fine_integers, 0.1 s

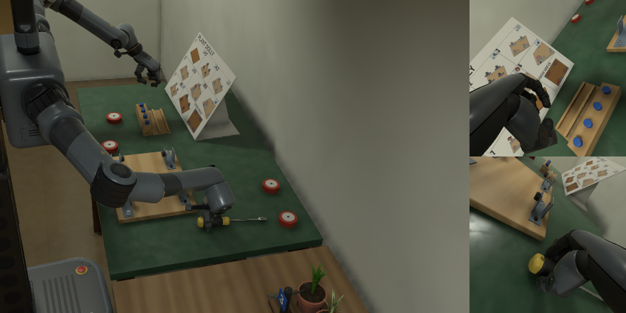R 511 -323 819, 0 1 -100, 30 95 1, 34, tips 20 30 124, 26 74 124, 6 86 124, -13 40 66. L 495 373 945, 1 1 -100, -86 50 0, 8, tips 17 -29 107, 25 -64 109, 6 -44 75, -13 -40 67. Base. Camera 2 -1532 2022, 35 74 -58, 93 -37 9
51087,-32345,81912,-4757,-31051,-167,3408,1956,2954,12381,2603,7428,12431,560,8596,12436,-1313,4045,6629,49511,37315,94548,-15598,27151,47,812,1685,-2899,10742,2545,-6350,10929,560,-4373,7491,-1310,-4017,6679,0,0,0

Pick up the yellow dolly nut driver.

50883,-32325,84519,-4760,-31061,-165,3341,1958,2754,12377,2608,7016,12347,560,8618,12439,-1334,4069,6615,49505,37297,94561,-15598,27150,45,828,1678,-2908,10740,2570,-6354,10925,560,-4396,7480,-1314,-4016,6690,1,0,3
